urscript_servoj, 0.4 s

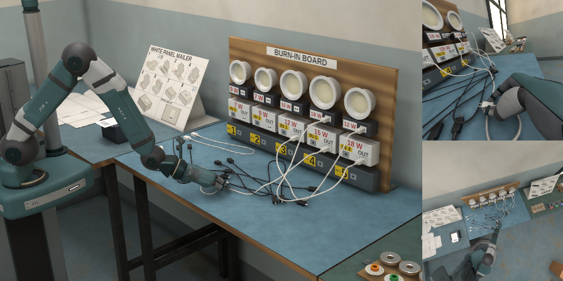R joints -43 33 122 -36 65, 478 435 15, 5 79 -62, 100 -6 0, 2, tips 15 35 125, 17 60 127, 7 45 63. Torso joints 473. Base. Camera 1588 -671 802, -67 64 -38, 71 71 -5
servoj([-0.7434, 0.5846, 2.1296, -0.6308, 1.1267])
rq_move(250)
set_thumb([0.015, 0.035, 0.125])
set_index([0.017, 0.060, 0.127])
set_middle([0.007, 0.045, 0.063])
set_torso([0.473])
set_base([0.000, 0.000, 0.0000])

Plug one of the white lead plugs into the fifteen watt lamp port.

servoj([-0.7432, 0.5999, 2.1372, -0.6815, 1.1518])
rq_move(255)
set_thumb([0.017, 0.055, 0.117])
set_index([0.019, 0.037, 0.118])
set_middle([0.006, 0.045, 0.064])
